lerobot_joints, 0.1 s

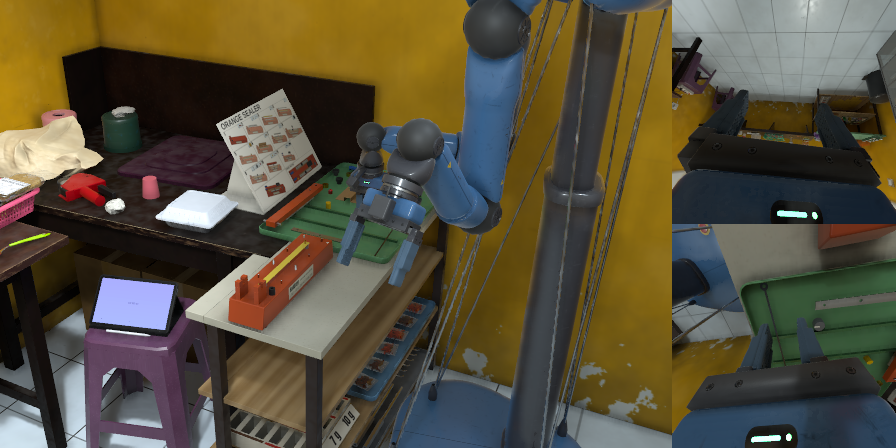R joints -16 -9 107 -2 -99 115, 364 -142 112, -1 -5 -100, 99 -15 0, 36. L joints 66 -7 145 0 -104 0, 227 544 355, 23 51 -82, -91 41 0, 94. Torso joints 777. Base. Camera 44 1523 932, 21 -87 -45, -97 -25 2
{"right_j1.pos": -16.4, "right_j2.pos": -9.3, "right_j3.pos": 107.4, "right_j4.pos": -2.5, "right_j5.pos": -99.2, "right_j6.pos": 114.7, "right_grip.pos": 39, "left_j1.pos": 66.0, "left_j2.pos": -6.7, "left_j3.pos": 145.0, "left_j4.pos": 0.2, "left_j5.pos": -103.9, "left_j6.pos": 0.1, "left_grip.pos": 100, "t1.pos": 776.8, "forward.pos": 0.0, "left.pos": 0.0, "turn_left.pos": 0.0}

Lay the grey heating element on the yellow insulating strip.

{"right_j1.pos": -13.1, "right_j2.pos": -13.8, "right_j3.pos": 111.3, "right_j4.pos": -3.1, "right_j5.pos": -98.6, "right_j6.pos": 110.9, "right_grip.pos": 39, "left_j1.pos": 65.9, "left_j2.pos": -6.6, "left_j3.pos": 144.9, "left_j4.pos": 0.1, "left_j5.pos": -103.9, "left_j6.pos": 0.1, "left_grip.pos": 100, "t1.pos": 776.8, "forward.pos": 0.0, "left.pos": 0.0, "turn_left.pos": 0.0}
